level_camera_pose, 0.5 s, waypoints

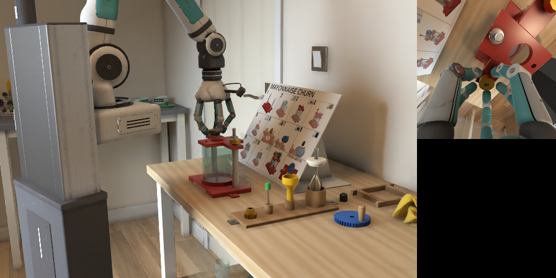R 7 280 1395, 0 100 0, -100 0 -6, 39, tips 0 -27 146, 26 -8 147, 16 22 147, -16 22 146, -26 -8 146. Base. Camera 1285, -1 22 98, 100 3 0
R502570599500600500400500494039t500500500i500500500m500500500r500500500l500500500 B500500500

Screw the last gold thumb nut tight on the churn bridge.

R502570599500600500402500481012t500506500i492503500m494491500r505492500l509503501
